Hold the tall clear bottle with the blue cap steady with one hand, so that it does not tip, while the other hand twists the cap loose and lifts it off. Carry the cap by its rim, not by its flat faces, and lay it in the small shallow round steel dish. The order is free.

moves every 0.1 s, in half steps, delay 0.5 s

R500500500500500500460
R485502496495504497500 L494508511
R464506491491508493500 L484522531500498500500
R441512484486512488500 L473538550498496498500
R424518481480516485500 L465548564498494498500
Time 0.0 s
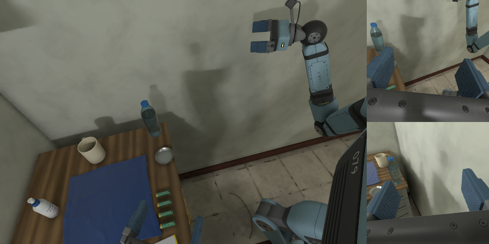C548 R550584421404507526524481595094e633671385 L485589280528507596596504471094e477605137

R416518478477518483500 L460554573498494500500
R414516476477518481500e404482520 L458558575498494500500
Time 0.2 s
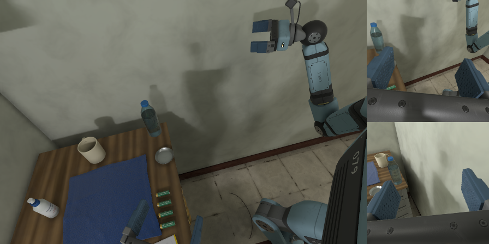C548 R549585421404508527525482595079e632671386 L485590281528507596596504471094e477606138

R416516476477518481500e397480511 L458558575498492498500
R415516474477518483500e405474514 L458558575498492498500
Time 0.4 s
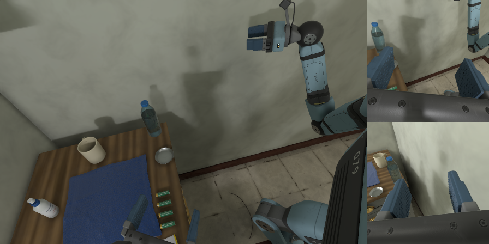C548 R543586419406514531529486595054e627669388 L482594286527508596596504473094e473610144

R413516474477518483500e431458539 L460556575498492500500
R415518474477518481500e450438560 L461558577498492500500
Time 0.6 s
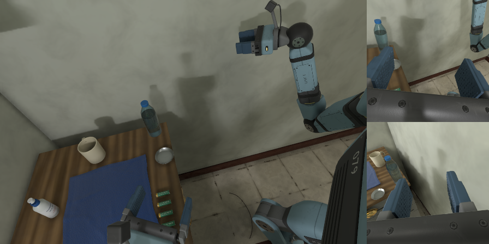C548 R534588417409523536535493593054e618668391 L478600294525508597597504475094e468616152

R418518476477518481500e455428563 L459558577498492498500
R416518476477518481500e448426556 L457558575498494498500
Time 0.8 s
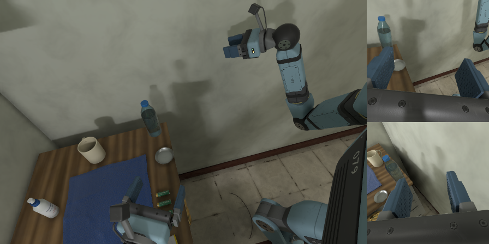C548 R524590415414532540541498591054e606665393 L473607303523509597597503477094e465620160

R415518474477518483500e440424545 L457558575498494500500
R415518474477518483500e437424536 L458558575498492500500
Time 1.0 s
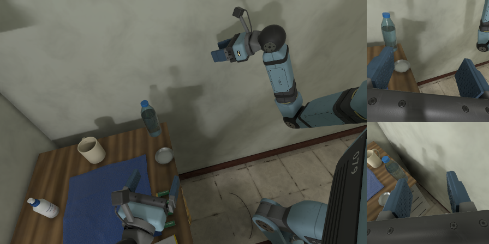C548 R514592412419541542548503588054e598661396 L469613312520509598598503480094e462625168

R415518474477518481500e435422528 L461558577498492498500
R417520474475518481500e436424518 L461558579498492498500
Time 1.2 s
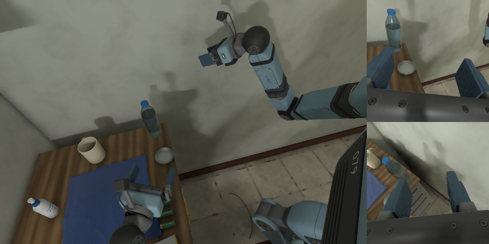C548 R504594409426551544555507583054e593653403 L465619320518510598598502482094e461629176

R417524474475518483500e437426511 L463556578498492498500
R417526472475516483500e438428505 L465556580498492500500
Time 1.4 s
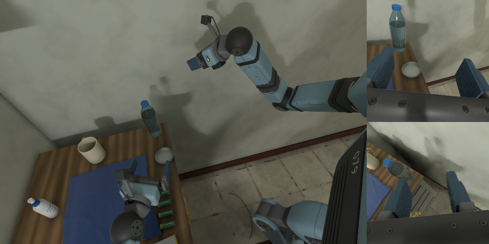C548 R495596406433559545561510578054e586645409 L460626329516510598599502484094e460634185

R419528472475516481500e439428499 L468554582498492500500
R419532474475518481500e440430491 L472552583498492498500
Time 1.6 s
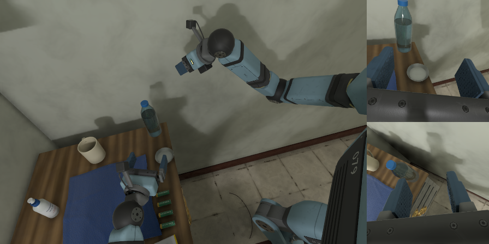C548 R485598403441568544568512572054e579636412 L456632338513511598599502486094e460638193

R425538475475518483500e445438486 L478550582498492498500
R436544475478516485500e453448483 L485544579498492498500
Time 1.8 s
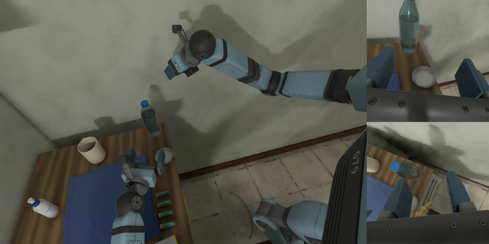C548 R476600401449575542574514566054e571628413 L453638347511512599599501489094e461641202

R449542481480512489500e463462483 L492534568
R463536485485508492500e474474486 L495526551500494500500
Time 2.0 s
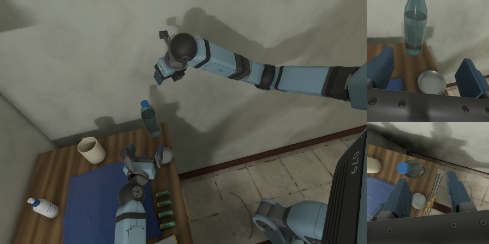C548 R467604398457582538579514559054e564620413 L449644356509512599600501491094e463645212

R478524489489506496500e485484492 L498516531
R491510495 L499506510
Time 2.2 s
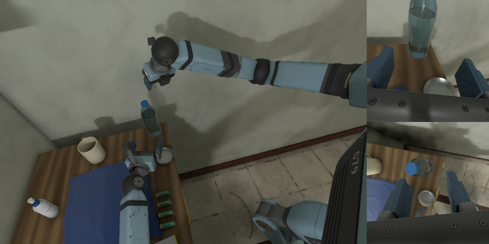C548 R458608395466588534585513552054e558612411 L447650366506513599600500494094e465647222

hold
hold
